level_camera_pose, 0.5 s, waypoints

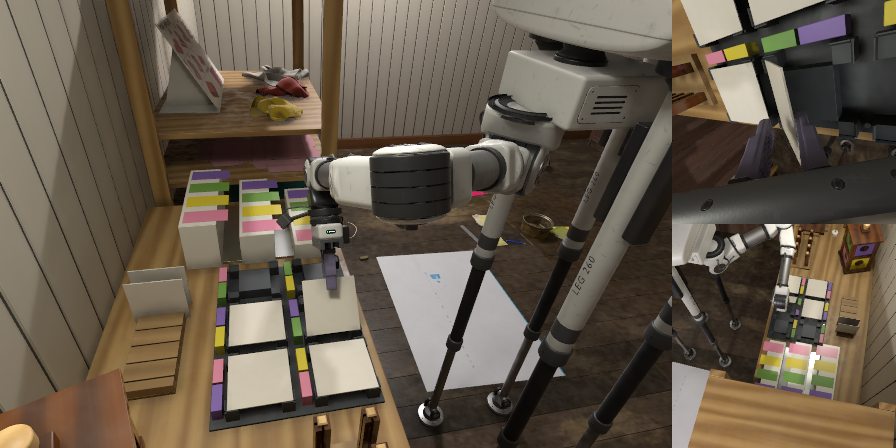R 9 550 615, 11 85 -52, -17 53 83, 24. Base. Camera 659, 2 55 83, 100 -4 0
R502638404511585448483553583024 B500500500

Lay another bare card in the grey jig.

R500653415510585448483553583024
